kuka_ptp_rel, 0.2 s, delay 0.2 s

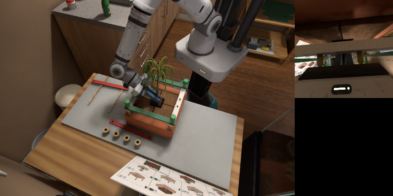R joints 9 43 104 45 76 -152, 510 85 143, -34 75 -57, -91 -41 0, 11. Torso joints 489. Camera 857 387 797, -39 -42 -82, -72 70 -1

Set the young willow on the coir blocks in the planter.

PTP_REL {A1 0.10, A2 0.23, A3 -0.04, A4 -0.04, A5 -0.09, A6 -0.18}
GRIP(0.1)
